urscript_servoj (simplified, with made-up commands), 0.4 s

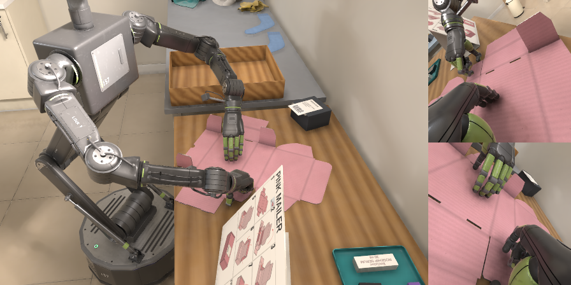R joints 63 27 -76 54 112 -53 -74, 587 -106 780, 9 13 -99, 17 98 14, 29, tips 16 16 107, 16 77 108, 6 43 74, -10 40 66, -21 39 59. L joints 56 41 -74 94 81 -49 -27, 478 94 795, 2 -2 -100, -34 94 -3, 96, tips 16 13 122, 21 -106 124, 4 -107 125, -13 -107 122, -29 -105 102. Torso joints 398. Base. Camera 855 -857 1639, -33 71 -62, 92 39 -3
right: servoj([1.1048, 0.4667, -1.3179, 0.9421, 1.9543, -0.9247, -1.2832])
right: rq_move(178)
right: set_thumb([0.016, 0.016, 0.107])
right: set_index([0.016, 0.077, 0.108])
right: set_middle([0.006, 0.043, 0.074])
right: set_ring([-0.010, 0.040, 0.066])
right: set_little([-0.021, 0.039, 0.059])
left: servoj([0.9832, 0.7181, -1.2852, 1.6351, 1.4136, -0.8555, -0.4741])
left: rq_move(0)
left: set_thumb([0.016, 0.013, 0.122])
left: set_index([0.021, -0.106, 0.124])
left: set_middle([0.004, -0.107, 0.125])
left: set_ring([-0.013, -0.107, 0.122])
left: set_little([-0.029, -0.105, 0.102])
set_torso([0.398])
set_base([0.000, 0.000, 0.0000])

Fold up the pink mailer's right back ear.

right: servoj([1.0018, 0.4895, -1.1650, 0.9187, 2.1524, -0.9380, -1.5027])
right: set_middle([0.006, 0.043, 0.075])
right: set_little([-0.021, 0.039, 0.060])
left: servoj([0.9715, 0.7086, -1.3018, 1.6146, 1.4068, -0.8638, -0.4741])
left: rq_move(19)
left: set_thumb([0.019, 0.009, 0.123])
left: set_middle([0.005, -0.092, 0.128])
left: set_little([-0.028, -0.104, 0.102])
set_base([0.000, 0.000, -0.0005])
